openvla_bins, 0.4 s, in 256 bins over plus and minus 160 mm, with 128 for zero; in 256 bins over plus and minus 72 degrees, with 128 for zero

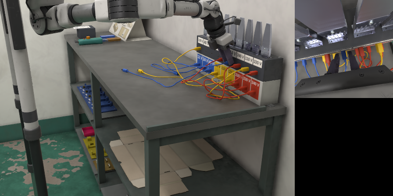R 319 -149 1383, 42 78 47, 35 33 -87, 28. Base. Camera 489, -1 -93 -36

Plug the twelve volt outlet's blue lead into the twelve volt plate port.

109 102 122 128 133 130 64 128 128 128
